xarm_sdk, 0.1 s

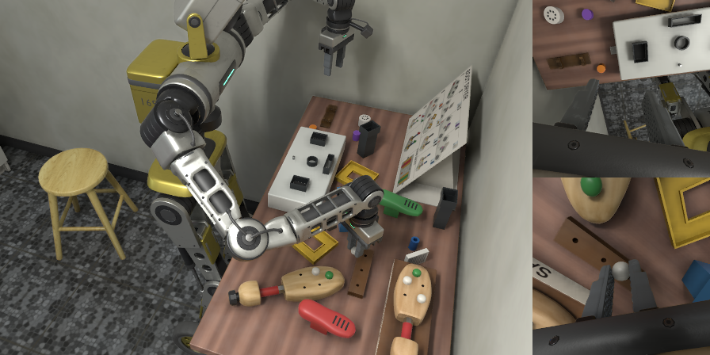R 494 -172 83, 1 1 -100, -74 67 0, 19. L 332 292 314, 0 0 -100, -41 -91 0, 50. Base. Camera 479 -916 1037, -20 68 -70, 96 28 -1
right.set_servo_cartesian([493.7, -172.2, 83.3, -179.7, 0.9, -132.0])
right.set_gripper_position(146)
left.set_servo_cartesian([331.7, 291.5, 313.6, -179.9, 0.2, -24.3])
left.set_gripper_position(389)
base.move(0.0, 0.0, 0.0)

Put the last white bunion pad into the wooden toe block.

right.set_servo_cartesian([464.7, -204.6, 99.3, -180.4, 0.7, -132.0])
right.set_gripper_position(0)
left.set_servo_cartesian([331.7, 291.8, 313.5, -179.9, 0.1, -24.3])
base.move(0.0, 0.1, 0.0)
